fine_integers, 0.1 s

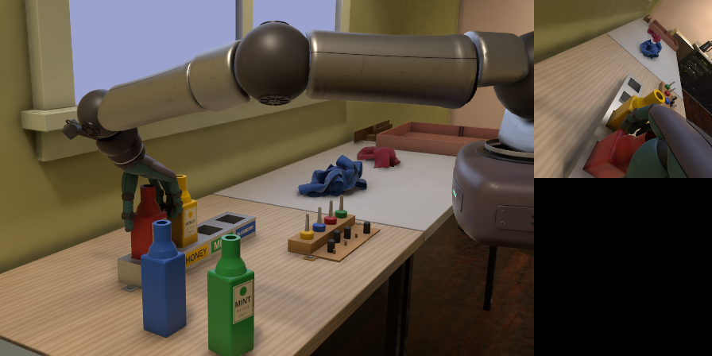R 691 -101 120, 0 0 -100, -24 -97 0, 77, tips 15 1 125, 21 93 126, 4 92 126, -12 92 122, -28 91 109. Base. Camera 190 869 458, 26 -94 -24, -96 -27 1
69050,-10127,11987,31176,-3809,-12,7693,1480,75,12452,2123,9308,12566,414,9228,12553,-1232,9214,12198,-2804,9073,10871,0,0,0

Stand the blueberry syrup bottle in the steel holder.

69037,-10082,15411,31177,-3801,-1,8546,1480,-325,12452,2117,9662,12522,418,9677,12520,-1229,9697,12164,-2804,9773,10571,8,4,1
